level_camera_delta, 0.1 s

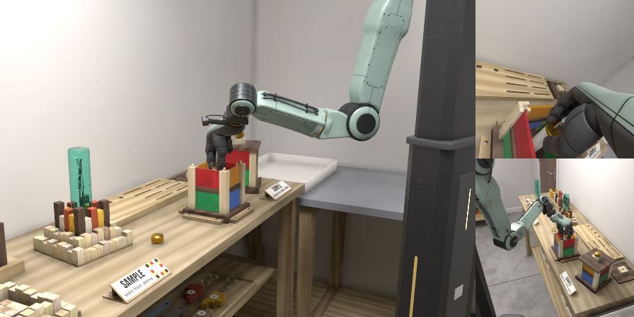R -57 343 1464, -5 99 13, -34 -14 93, 21, tips 19 32 149, 31 73 151, 8 72 150, -13 52 68. Base. Camera 467, 0 21 98, 100 -1 0

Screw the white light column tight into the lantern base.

R500500499500527499485t502510498i499493498m500496498r500500500
